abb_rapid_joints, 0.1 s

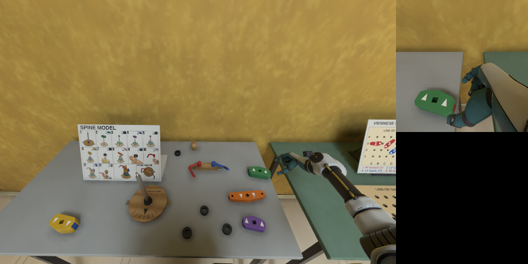R joints 7 56 69 91 -43 6, 476 -552 92, 28 56 -78, 89 -46 -1, 50, tips 15 2 125, 15 91 126, 6 43 74, -10 40 66, -21 39 59. Torso joints 387. Base. Camera 82 -28 722, 76 -19 -62, -24 -97 0
MoveAbsJ [6.9,56.5,68.8,91.5,-42.8,6.3], vmax, fine, tool0;
g_MoveTo 49.8;
Set_thumb [15.3,2.2,124.7];
Set_index [15.1,90.6,125.7];
Set_middle [6.1,43.3,74.1];
Set_ring [-9.7,40.1,66.3];
Set_little [-21.3,39.2,59.3];
Set_torso [387.4];
Set_base [0.0,0.0,0.0];

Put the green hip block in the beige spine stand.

MoveAbsJ [9.5,55.6,63.9,95.7,-45.2,-0.2], vmax, fine, tool0;
g_MoveTo 49.4;
Set_thumb [15.3,2.3,124.7];
Set_index [15.1,90.8,125.7];
Set_middle [6.0,43.5,73.8];
Set_ring [-9.8,40.0,66.9];
Set_little [-21.0,39.2,59.4];
Set_base [0.0,-0.1,0.0];
